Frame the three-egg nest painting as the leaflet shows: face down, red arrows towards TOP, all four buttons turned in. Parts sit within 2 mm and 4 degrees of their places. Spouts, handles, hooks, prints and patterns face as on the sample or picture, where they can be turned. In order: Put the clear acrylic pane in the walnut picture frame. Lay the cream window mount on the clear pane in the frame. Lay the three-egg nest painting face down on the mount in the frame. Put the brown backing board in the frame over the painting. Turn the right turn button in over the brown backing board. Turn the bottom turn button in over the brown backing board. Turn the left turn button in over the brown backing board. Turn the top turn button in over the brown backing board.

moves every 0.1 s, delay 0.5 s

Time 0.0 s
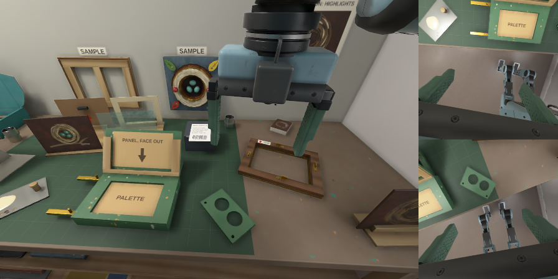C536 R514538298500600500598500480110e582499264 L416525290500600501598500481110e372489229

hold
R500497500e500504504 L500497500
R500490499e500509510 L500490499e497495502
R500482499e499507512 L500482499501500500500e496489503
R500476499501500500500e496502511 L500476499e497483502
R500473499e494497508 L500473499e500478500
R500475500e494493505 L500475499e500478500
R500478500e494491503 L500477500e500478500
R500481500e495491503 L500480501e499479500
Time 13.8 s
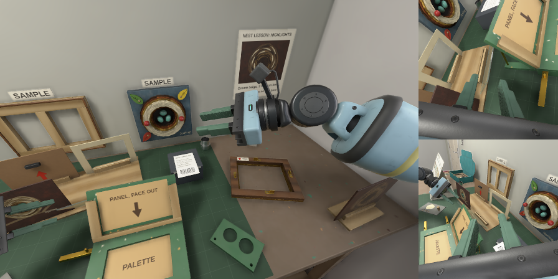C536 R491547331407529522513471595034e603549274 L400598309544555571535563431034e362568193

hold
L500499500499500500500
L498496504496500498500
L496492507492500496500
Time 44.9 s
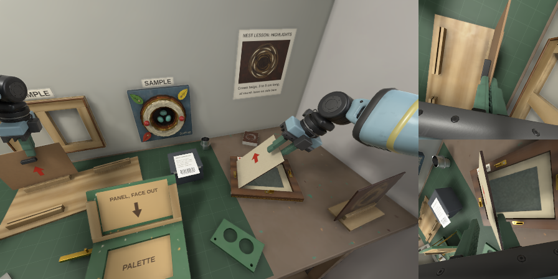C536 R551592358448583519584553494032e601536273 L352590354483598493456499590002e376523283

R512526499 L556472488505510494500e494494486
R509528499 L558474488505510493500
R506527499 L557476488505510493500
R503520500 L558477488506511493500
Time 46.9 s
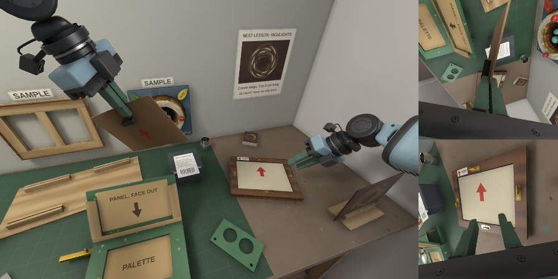C536 R567599354445579526583554513035e613542265 L454543334529593525512471595002e380498269

R446462483524481503500
R445465483524481503500e494502507
R444467483525481502500
R442469482526481502500
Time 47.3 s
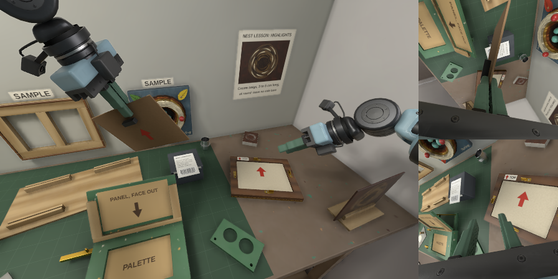C536 R549578348434567535573545551035e619536259 L454543334529592525512471595002e380499270

R441472482526481503500
R444477485525481503500e477513522
R449482488523482503500
R462489492518486502500
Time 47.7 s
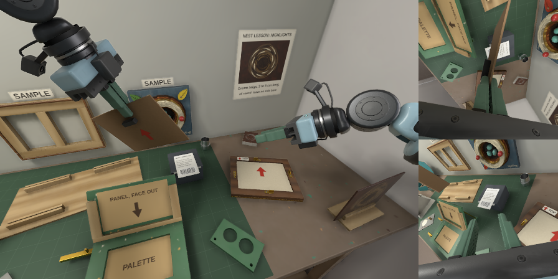C536 R527562340422551536553523581035e618536260 L454543334529592525512471595002e380499270

R475496496513490501500
R488498499507495501500
hold
hold
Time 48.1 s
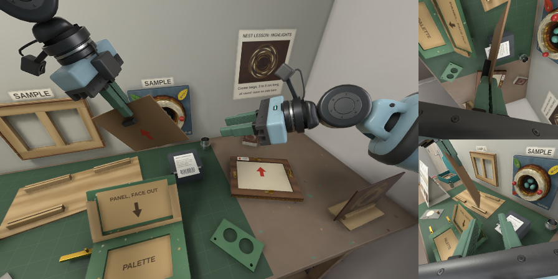C536 R502550332411535529527490596035e611540267 L454543334529592525512471595002e380499270

hold
hold
hold
R500501500
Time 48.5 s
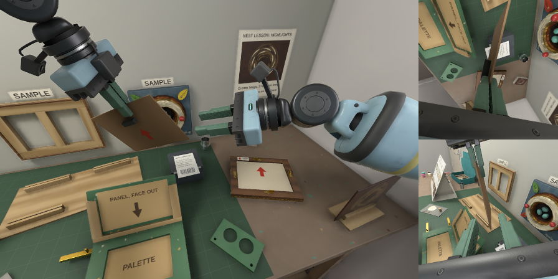C536 R490546330406528521512471595035e603546273 L454543334529592525512471595002e380499270

hold
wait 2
B500500504
B501499515
B503498531
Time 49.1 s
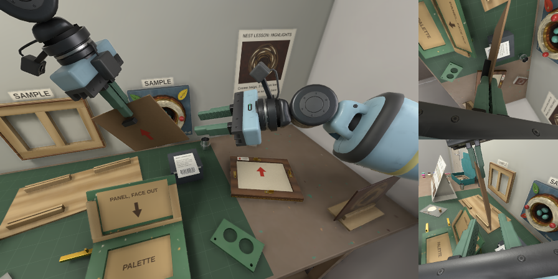C536 R490546330406527521513471595035e603547273 L454543334529592525512471595002e380499270

B504498546
B505497559
B506497567
B507496570
B506496569
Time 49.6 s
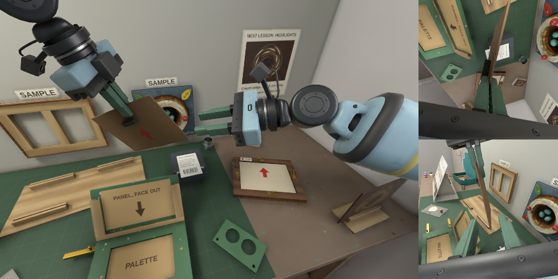C536 R490546330406527521513471595035e604547272 L454543334529592525512471595002e380499271

B506497565
B505498556
B504498543
B502498527
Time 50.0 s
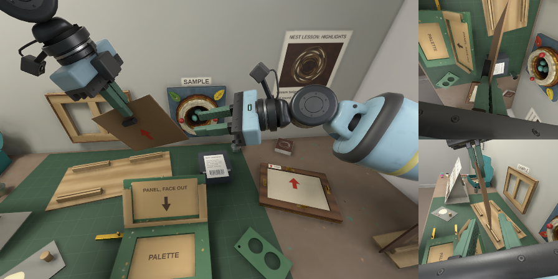C536 R490546330406527521513471595035e605547270 L454543334529592525512471595002e381499273

B501499512
hold
hold
hold
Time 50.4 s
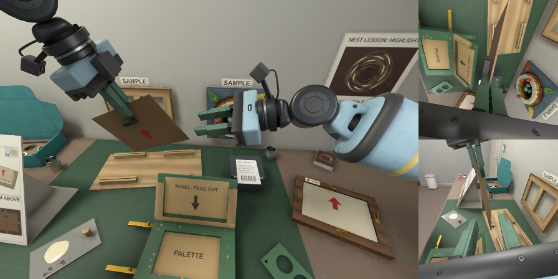C536 R490547330406527521513471595035e604547271 L454543334529592525512471595002e381499271

hold
hold
R491503501500499501500
R481507503
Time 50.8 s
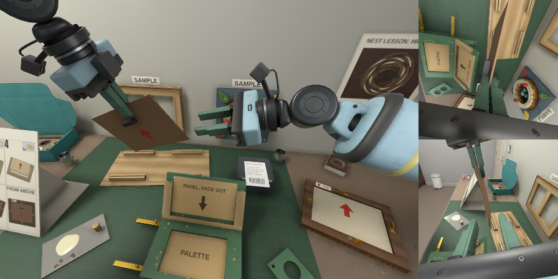C536 R490547330406527521513471595035e603547273 L454543334529592525512471595002e380499270

R473509504499499501500
R471509505
R473509505e479500511
R478507504500500500465e483498508
R488504502
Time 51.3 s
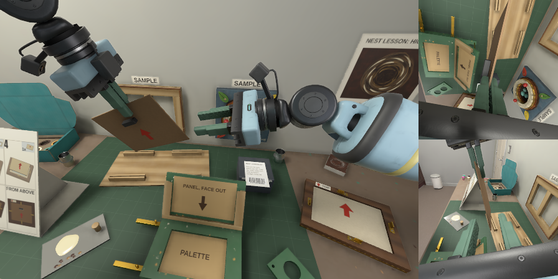C536 R489547330406527520512471595035e602547274 L454543334529592525512471595002e380499270

R496501501
hold
hold
hold
